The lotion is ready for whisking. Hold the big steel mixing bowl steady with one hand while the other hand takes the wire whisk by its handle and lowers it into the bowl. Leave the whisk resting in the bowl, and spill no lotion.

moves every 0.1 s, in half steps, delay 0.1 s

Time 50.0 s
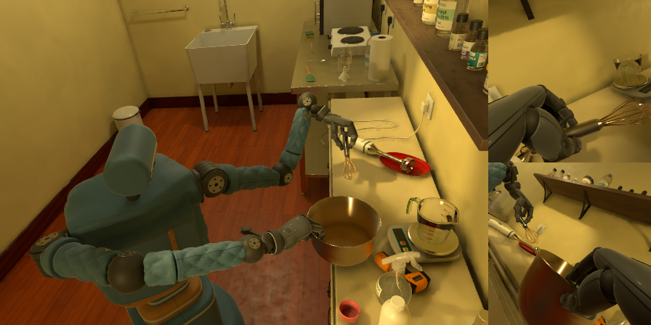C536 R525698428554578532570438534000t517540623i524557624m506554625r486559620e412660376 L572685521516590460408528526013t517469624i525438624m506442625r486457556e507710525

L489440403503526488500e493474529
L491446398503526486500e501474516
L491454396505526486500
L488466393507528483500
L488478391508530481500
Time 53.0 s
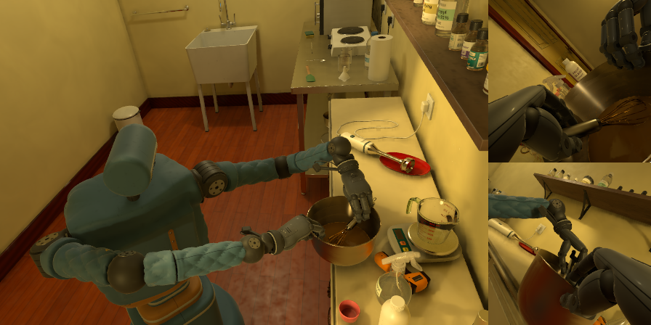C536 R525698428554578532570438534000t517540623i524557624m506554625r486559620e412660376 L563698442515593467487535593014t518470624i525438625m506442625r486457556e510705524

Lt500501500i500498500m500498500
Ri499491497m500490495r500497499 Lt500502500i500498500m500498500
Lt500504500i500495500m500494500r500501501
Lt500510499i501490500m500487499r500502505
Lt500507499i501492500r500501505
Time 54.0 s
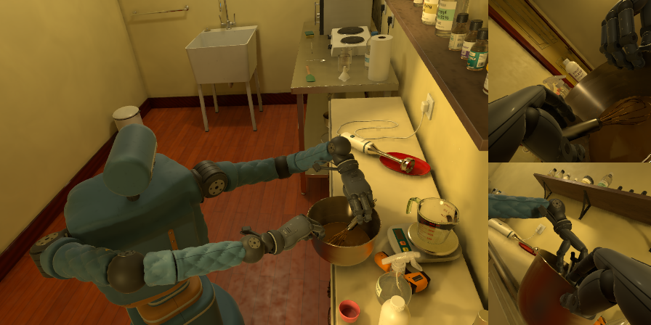C536 R524698428554578532570438534000t517540623i524558624m506554625r486559620e412659376 L563697442516593466487536593037t517480624i526427625m506427624r487460565e510705525

Lr500500505
hold
hold
Lr500499501
L498498502r500499500
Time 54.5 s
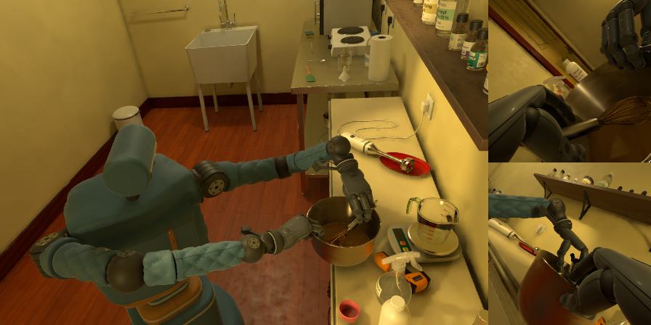C536 R524698428554578532570438534000t517540623i524558624m506554625r486559620e412659376 L562697442516593466487536593037t517480624i526427625m506427624r487460570e510705525

L496480504502498502500
L495458509502494504500
L493440513503486508500r500500497
L493434513503476512500
L495446511505468514500
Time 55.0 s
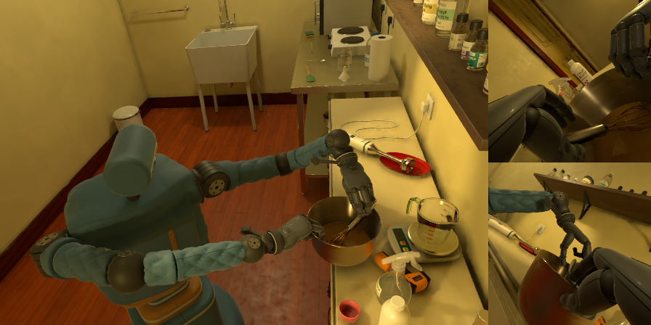C536 R525698428554578532570438534000t517540623i524557624m506554625r486559620e412660376 L562688445514594470478533592037t517480624i526427625m506427624r487459569e512697525

L497462508505466514500
L499474506505466512500
L499480506505466512500
L499484506503466512500
L499488506503466512500
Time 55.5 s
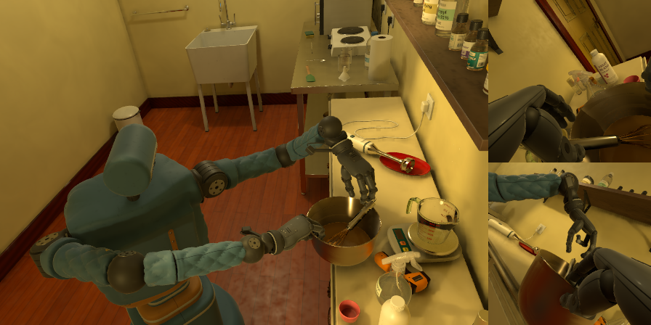C536 R525698428554578532570438534000t517540623i524557624m506554625r486559620e412660376 L562680447511597478446524581037t517480624i526427625m506427624r487459567e513690525

L499490506503466510500
L499490506503464510500
L497492508501464508500
L497494508501464508500
L497496508501466508500
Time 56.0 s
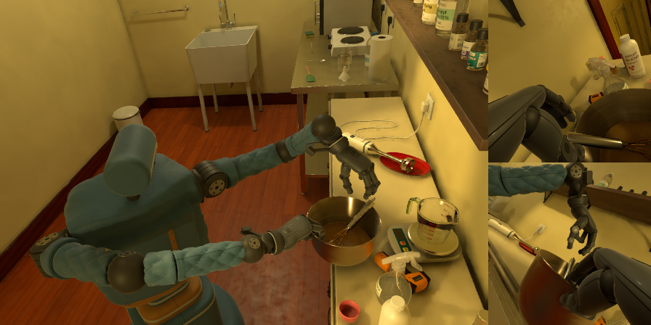C536 R525698428554578532570438534000t517540623i524557624m506554625r486559620e412660376 L563679449508598483423517561037t517480624i526427625m506427624r487459567e514686525

L497494508503466508500
L497496510501464508500
L497496510501464506500
L497498510500464504500
L497498510498464504500
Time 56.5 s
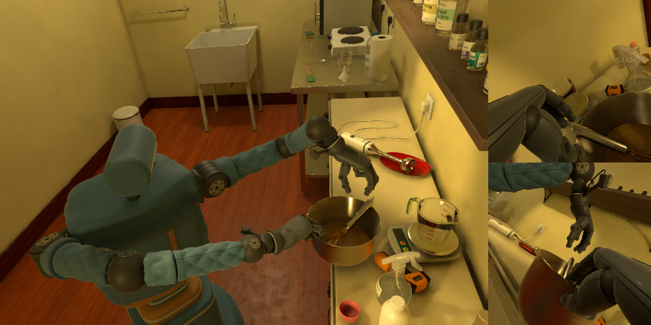C536 R525698428554578532570438534000t517540623i524557624m506554625r486559620e412660376 L563679451506599486406510531037t517480624i526427625m506427624r487459567e515680525

L495500511497464506500
L495500511496464504500
L497500510496464504500
L497500510496464504500
L495500511496464502500
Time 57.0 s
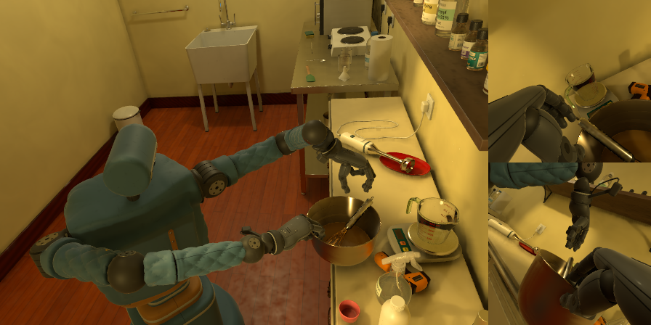C536 R525698428554578532570438534000t517540623i524557624m506554625r486559620e412660376 L563679454506599486400505493037t517480624i526427625m506427624r487459567e515674524

L495502511496464502500
L495502511494464503500
L495502509492464503500
L495504509492464503500
Rt502516494i500492497r500496498 L495504509492464501500
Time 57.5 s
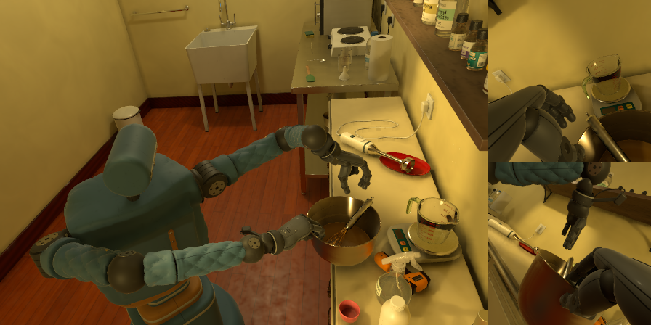C536 R524698428554578532570438534000t517540623i524557624m506554625r486559620e412660376 L562681457509598483409502459037t517480624i526427625m506427624r487459567e516670522

L495504509492464501500
L495504507492466501500
L495504507492466501500e497470494
L495504507490464501500e494460497
L493502507490464501500
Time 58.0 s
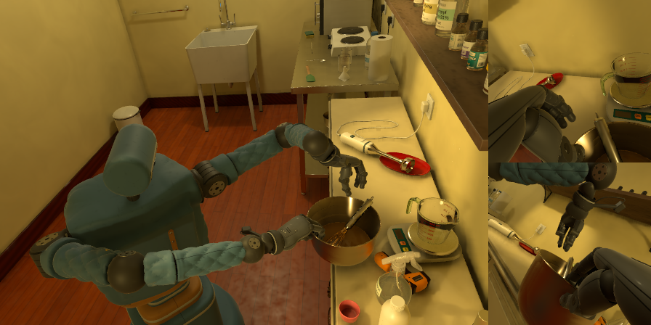C536 R525698428554578532570438534000t517540623i524557624m506554625r486558620e412659376 L562683458515597479427497431037t517480624i526427625m506427624r487459567e515663521

L492504505490466501500e495468494
L494506505490468499500e495472494
L494504505492472499500
L494500503496484500500
L496498500498494500500
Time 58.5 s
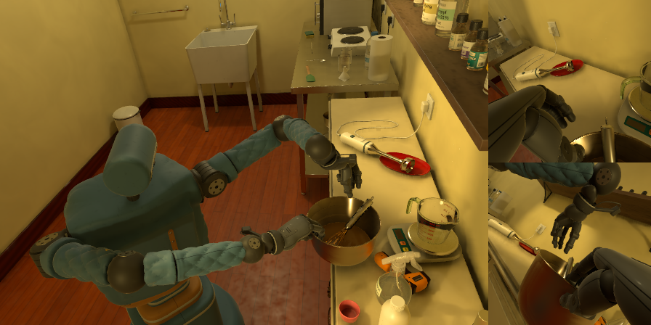C536 R524698428554578532570438534000t517540623i524557624m506554625r486558620e412659376 L561685459522595476450490414037t517480624i526427625m506427624r487459567e514658520

hold
hold
L496512502t500497500i500503500m500502500e498498502
L496530502500498500500t500494500i499505500m500505500e498500504
L496540500i499505500e499504506
